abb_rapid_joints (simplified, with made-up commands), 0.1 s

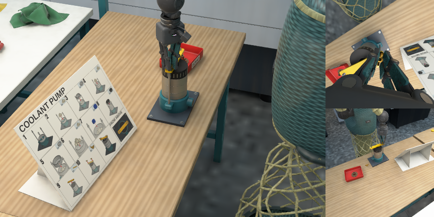R joints 151 3 32 125 -32 -35 99, 544 0 234, 0 0 -100, 70 71 0, 12. Torso joints 656. Camera 122 1357 1131, 25 -75 -61, -95 -31 0
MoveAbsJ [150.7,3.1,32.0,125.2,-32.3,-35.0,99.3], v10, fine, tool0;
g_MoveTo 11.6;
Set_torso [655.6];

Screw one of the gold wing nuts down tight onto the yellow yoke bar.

MoveAbsJ [150.6,3.0,32.0,125.3,-32.2,-34.8,99.3], v10, fine, tool0;
g_MoveTo 43.8;
